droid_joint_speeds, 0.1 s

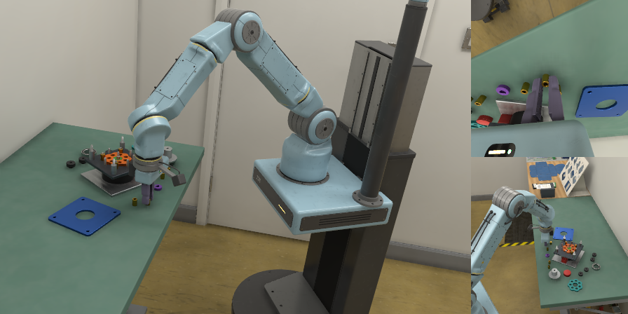R joints -10 42 12 93 -26 54 50, 587 173 24, 0 0 -100, 61 79 0, 11. Torso joints 474. Base. Camera 825 1254 692, -35 -83 -44, -93 34 11

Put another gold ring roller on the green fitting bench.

[0.00, 0.00, 0.00, 0.00, 0.00, 0.00, 0.00, 0.89, 0.000, 0.000, 0.000, 0.00]
